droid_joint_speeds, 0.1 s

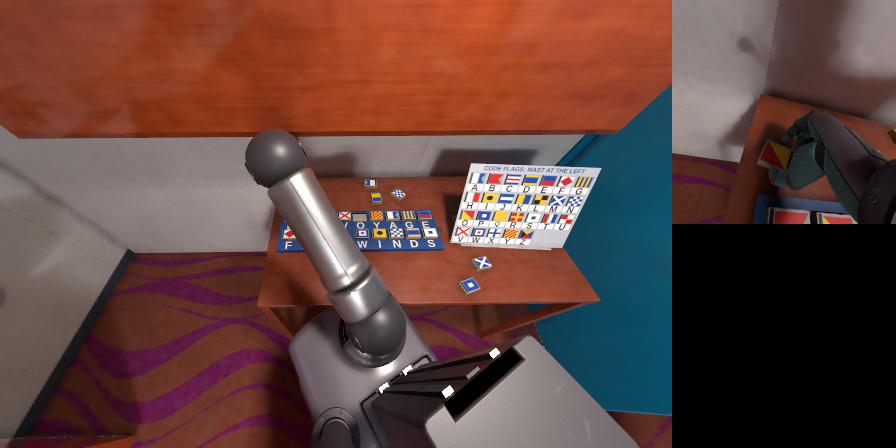R joints -11 52 -17 94 28 -3 26, 679 -24 38, 23 25 -94, 74 -67 0, 29, tips 15 16 125, 15 76 125, 6 43 74, -10 40 66, -22 39 60. Torso joints 610. Base. Camera 7 118 747, 52 -29 -81, -48 -88 0

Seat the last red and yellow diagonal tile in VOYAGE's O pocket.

[0.03, 0.06, 0.05, -0.01, -0.01, -0.06, 0.00, 0.78, 0.005, -0.023, 0.000, 0.000, 0.000, 0.000, 0.000, 0.000, 0.000, 0.000, 0.000, 0.000, 0.000, 0.000, 0.000, 0.000, 0.000, 0.000, 0.00]
